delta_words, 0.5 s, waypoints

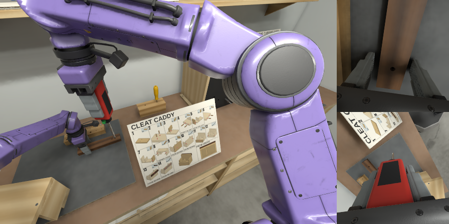R -181 233 273, 0 100 0, 3 0 -100, 46. L -432 628 398, 0 100 0, 43 0 -90, 63. Base. Head -15 43. Camera 656, 0 68 73, 100 0 0

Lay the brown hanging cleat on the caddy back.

R up 1 close 10 L right 1 down 3 tipaway 0 close 40 B500500500
